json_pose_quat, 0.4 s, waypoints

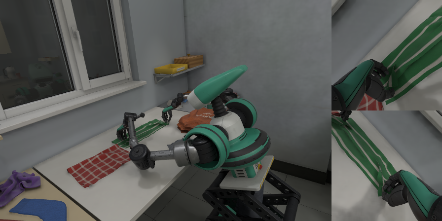R 684 -246 811, 4 2 -100, 95 31 5, 7, tips 16 38 123, 21 59 124, 4 61 125, -12 60 122, -28 62 109. L 738 126 815, 2 1 -100, -98 18 -2, 44, tips 15 -17 124, 21 -76 125, 4 -76 125, -13 -77 122, -28 -78 109. Base. Camera -257 883 1442, 60 -72 -35, -78 -61 -9
{"right": {"position": [0.684, -0.246, 0.811], "rotation": [0.012, 0.589, 0.808, 0.021], "gripper": 0.007, "thumb": [0.016, 0.038, 0.123], "index": [0.021, 0.059, 0.124], "middle": [0.004, 0.061, 0.125], "ring": [-0.012, 0.060, 0.122], "little": [-0.028, 0.062, 0.109]}, "left": {"position": [0.738, 0.126, 0.815], "rotation": [0.012, -0.642, 0.767, -0.002], "gripper": 0.044, "thumb": [0.015, -0.017, 0.124], "index": [0.021, -0.076, 0.125], "middle": [0.004, -0.076, 0.125], "ring": [-0.013, -0.077, 0.122], "little": [-0.028, -0.078, 0.109]}, "base": [0.000, 0.000, 0.000]}

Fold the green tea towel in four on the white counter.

{"right": {"position": [0.685, -0.246, 0.810], "rotation": [0.010, 0.589, 0.808, 0.019], "gripper": 0.000, "thumb": [0.017, 0.047, 0.120], "index": [0.021, 0.055, 0.123], "middle": [0.004, 0.058, 0.123], "ring": [-0.012, 0.057, 0.122], "little": [-0.028, 0.059, 0.109]}, "left": {"position": [0.738, 0.125, 0.813], "rotation": [0.008, -0.642, 0.767, 0.000], "thumb": [0.015, -0.018, 0.124]}}
